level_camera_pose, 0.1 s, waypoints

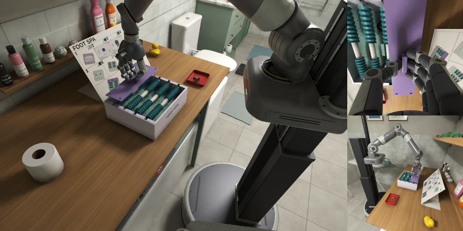R -151 565 843, -2 100 1, -87 -2 50, 8, tips 0 -18 175, 30 12 178, 0 14 178, -30 12 178. Base. Camera 731, 4 69 72, 100 -6 0
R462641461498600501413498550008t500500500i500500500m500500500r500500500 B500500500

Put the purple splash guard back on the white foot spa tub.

R462645459498600501413498549000t500516493i500492497m500489496r500492497
